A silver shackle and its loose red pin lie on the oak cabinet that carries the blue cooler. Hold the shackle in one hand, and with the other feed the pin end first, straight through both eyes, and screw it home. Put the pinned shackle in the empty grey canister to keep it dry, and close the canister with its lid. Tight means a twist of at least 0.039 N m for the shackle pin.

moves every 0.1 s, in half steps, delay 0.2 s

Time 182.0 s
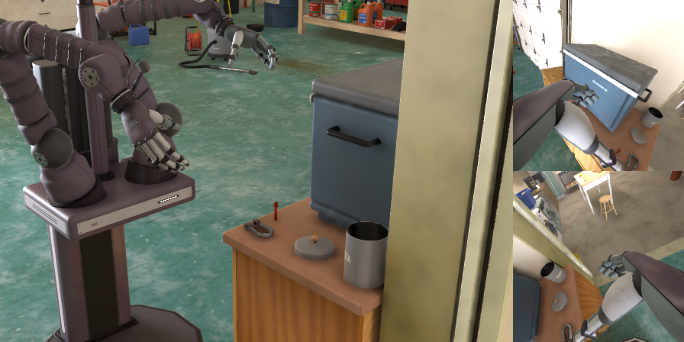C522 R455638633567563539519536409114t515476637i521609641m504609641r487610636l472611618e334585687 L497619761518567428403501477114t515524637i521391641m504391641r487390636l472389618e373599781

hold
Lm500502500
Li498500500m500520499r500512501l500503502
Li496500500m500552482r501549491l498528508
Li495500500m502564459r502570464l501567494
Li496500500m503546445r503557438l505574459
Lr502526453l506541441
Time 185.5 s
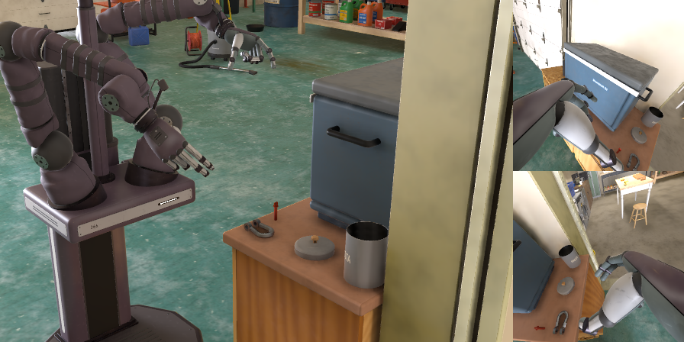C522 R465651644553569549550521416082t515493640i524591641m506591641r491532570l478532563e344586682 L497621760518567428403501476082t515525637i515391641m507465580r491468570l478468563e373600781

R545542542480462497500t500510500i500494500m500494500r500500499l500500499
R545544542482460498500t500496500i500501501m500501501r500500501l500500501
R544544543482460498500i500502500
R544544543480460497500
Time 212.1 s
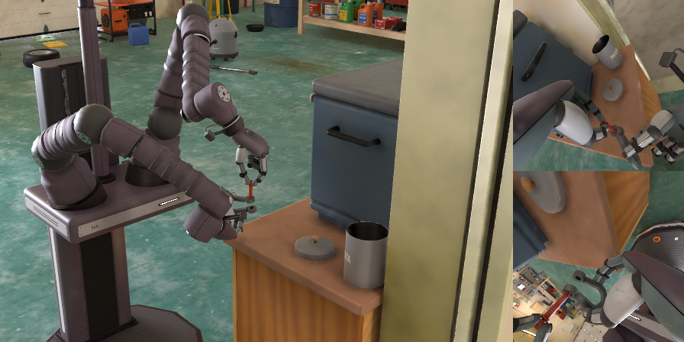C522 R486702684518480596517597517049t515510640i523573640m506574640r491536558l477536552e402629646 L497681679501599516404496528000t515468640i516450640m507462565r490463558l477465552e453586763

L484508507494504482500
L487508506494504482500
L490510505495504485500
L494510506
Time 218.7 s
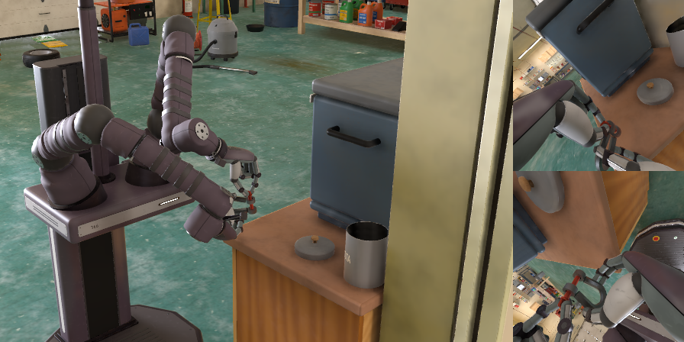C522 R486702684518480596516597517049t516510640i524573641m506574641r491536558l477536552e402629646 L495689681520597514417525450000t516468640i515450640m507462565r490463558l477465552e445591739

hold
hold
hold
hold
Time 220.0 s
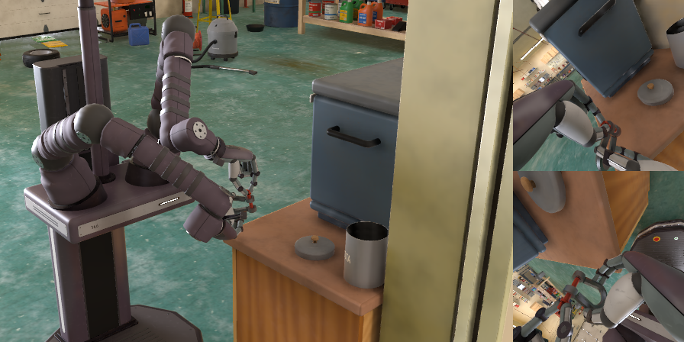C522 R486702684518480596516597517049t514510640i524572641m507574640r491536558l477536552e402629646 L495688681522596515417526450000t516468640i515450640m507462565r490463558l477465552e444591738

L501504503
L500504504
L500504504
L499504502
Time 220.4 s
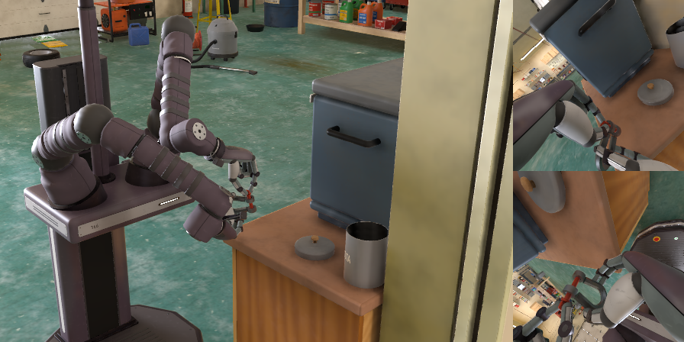C522 R486702684518480596516597517049t514510640i524572641m507574640r491536558l477536552e402629646 L495688681522596515417527450000t516468640i515450640m507462565r490463558l477465552e444591738

L499504502
hold
hold
Rt505539490
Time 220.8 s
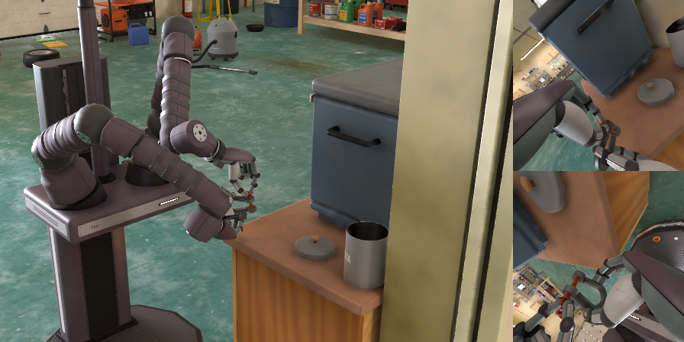C522 R486702684518480596516597517049t514510640i524572641m507574640r491536558l477536552e402629646 L495689681522596515417527450000t516468640i515450640m507462565r490463558l477465552e444591738

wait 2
L499498502501504503500t501489497i502514494m500500501
L499498502504514509500t502487496i503516493
L500498500511548513500
L500498500517586518500t501487496
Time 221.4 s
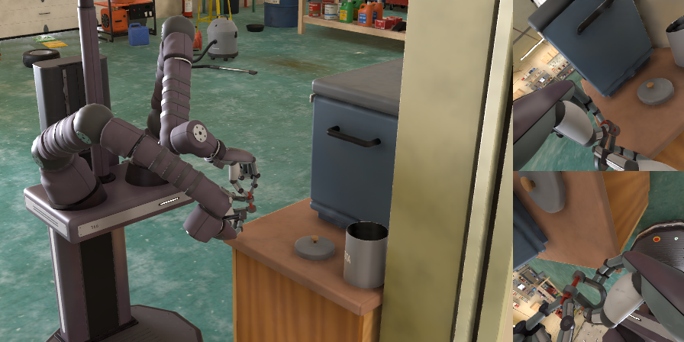C522 R486702684518480596517597517049t514510640i524572641m507574640r491536558l477536552e402629646 L495690681522596515417527450000t516467640i515450640m507462565r490463558l477465552e444591738

L499498502521614520500i501516492
L496498502522624521500m500500499
L496498502524628522500
L494498501522626521500
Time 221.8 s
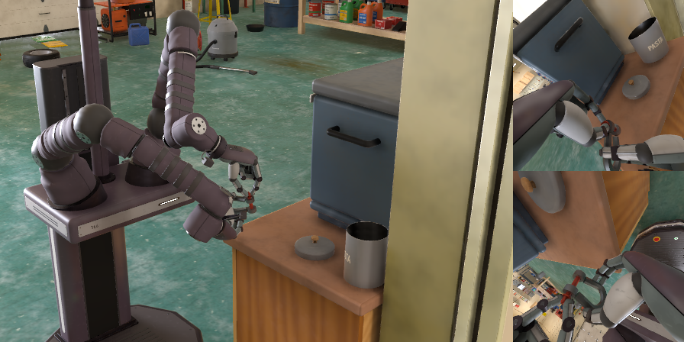C522 R486702684518480596517597517049t515509640i524572641m507574640r491536558l477536552e402629646 L495690681519597516402520492000t516467640i516450641m507462566r490463558l477465552e448588749

L493498503521618520500
L495498504517606518500
Rt506539491 L496498502517594515500
L497498501513578513500
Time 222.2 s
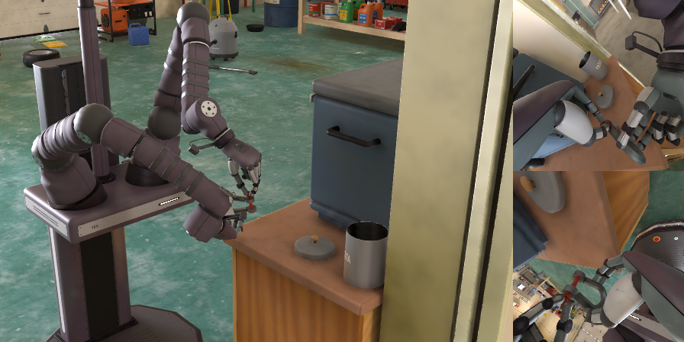C522 R486702684518480596516597517049t515510640i524572641m507574640r491536558l477536552e402629646 L495690681518597516423503564000t516467640i515450640m507462565r490463558l477465552e453586769

L497498501512568512500
L497498501510560511500
L497498501510558511500
L497498501511558509500e523510489
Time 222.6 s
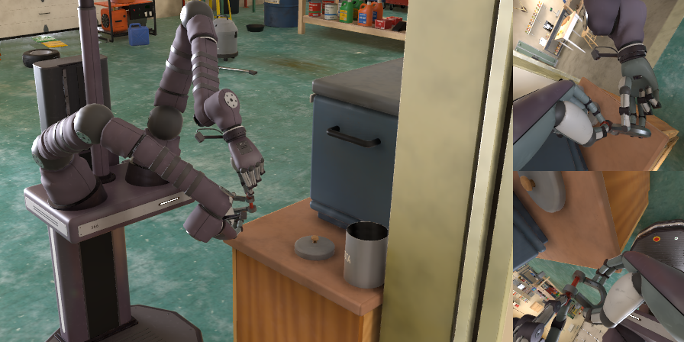C522 R486702684518480596516597517049t515509640i524572641m507574640r491536558l477536552e402629646 L495690681518597516465491593000t515467640i515450640m507462565r490463558l477465552e455586775

L496498500511560509500
L496498502513560510500e539516486
L494498501512560512500
L494498501515572514500
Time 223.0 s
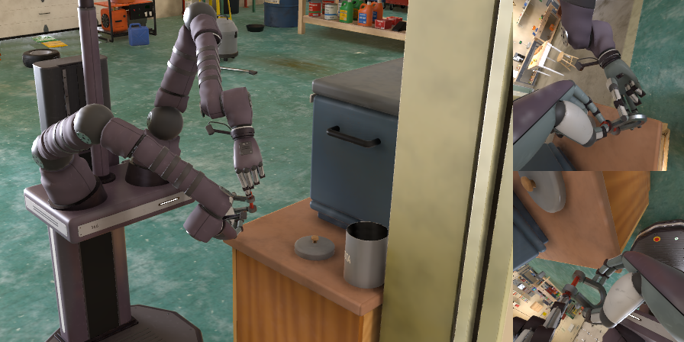C522 R486702684518480596517597517049t516509640i524572641m507574640r491536558l477536552e402629646 L495690681519597516500484599000t515467640i515450640m507462565r490463558l477465552e458587774

L496498500517586515500
L496498500519602519500
L496498500522612521500
L497498501521604520500
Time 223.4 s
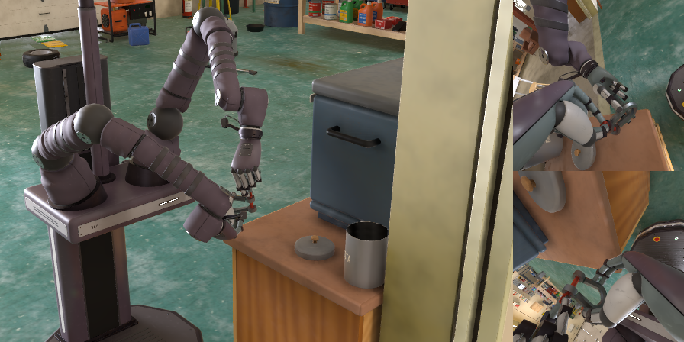C522 R486702684518480596517597517049t516509640i524572641m507574640r491536558l477536552e402629646 L495690681518597516536478591000t515467640i515450640m507462565r490463558l477465552e465591769

L496498502513568513500
L498496503506532506500
hold
hold
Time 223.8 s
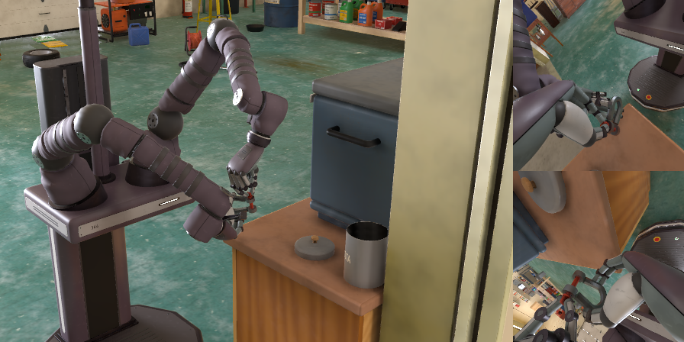C522 R486702684518480596517597517049t515509640i524572641m507574640r491536558l477536552e402629646 L495690681517597516586477545000t516468640i515451640m507463565r490463558l477465552e476598759

hold
L497498501499496497500t500492498i502510496
L497498501499492497500t500499500i500502500
L497498501498488496500t500502500i500498500
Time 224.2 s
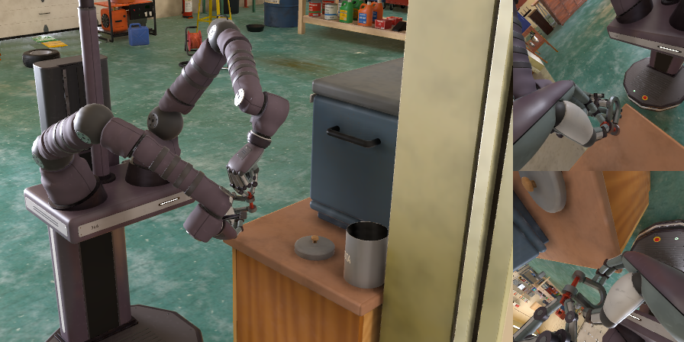C522 R486702684518480596517597517049t515509640i524572641m507574640r491536558l477536552e402629646 L495690681517597516588477541000t516468640i515451640m507463565r490463558l477465552e476599758

L497498501496480495500t501503500i500496500
L497498501489448491500t501507499i500491499m500501502r500501502l500501502
L497498501483414485500t500506499i500492500m500504505r500502506l500502505
L498498503480398483500m500503509r500502506l501503507
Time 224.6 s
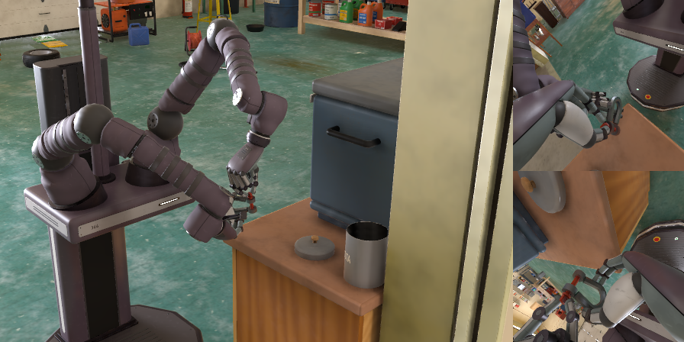C522 R486702684518480596517597517049t517509640i524572641m507573640r491536558l477536552e402629646 L495690681518597516583476550002t515472640i515448640m507463565r490463558l477465552e475598760

L498496503480400483500t499500500m500502509r500501507l501502507
Rt500540490m499480493 L499498502482410484500m499499507r501502506l500501505
L498498499482424487500m499499505r501502505
L497498501486434489500l500500502
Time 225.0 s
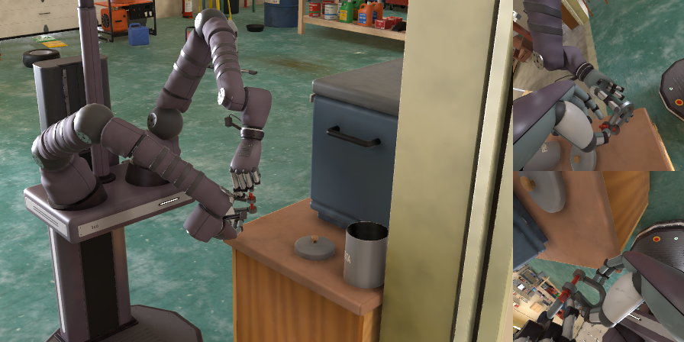C522 R486702684518480596516597517049t519509640i524572641m506573640r491536558l477536552e402629646 L495690681518597517538477590008t515476639i515441640m507466575r491466566l478468560e466591769

L497498501487442490500m500499502e463486515
L497498501487444490500
L496496500488444488500e469488505
L497498501487444490500m500500501
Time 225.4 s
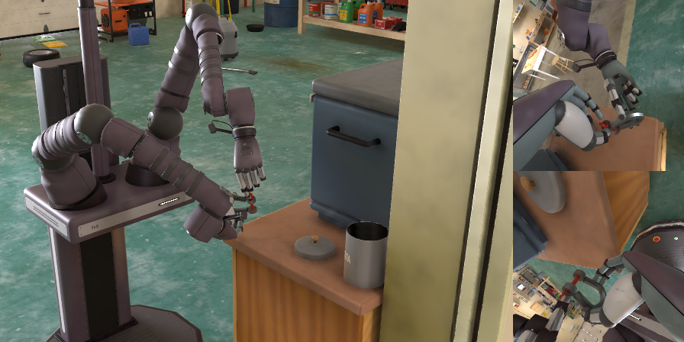C522 R486702684518480596516597517049t518509640i524572641m506573640r491536558l477536552e402629646 L495690681517597517501483598008t515475639i515440640m506465579r492468570l478468562e458588774

Rt500539490m500480492 L496498500487444490500
L497498501487444490500
L498498499487438490500
L498496499485424486500
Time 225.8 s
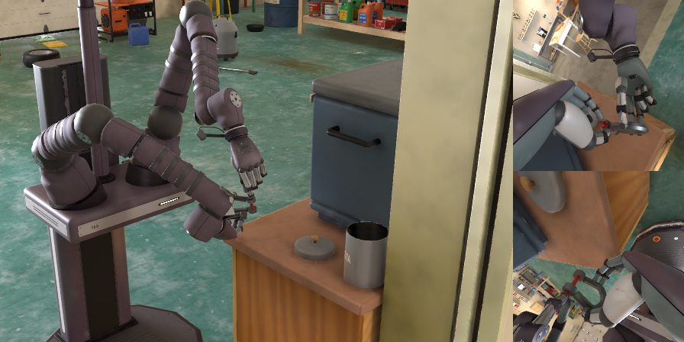C522 R486702684518480596516597517049t518509640i524572641m506573640r491536558l477536552e402629646 L495690681518597516463491592008t515475639i515440640m507465580r492468570l478468563e454586775

L498498499482410484500e480496448
Rt500539490 L498498499479396480500
L498496499478386479500
L499496502476378478500
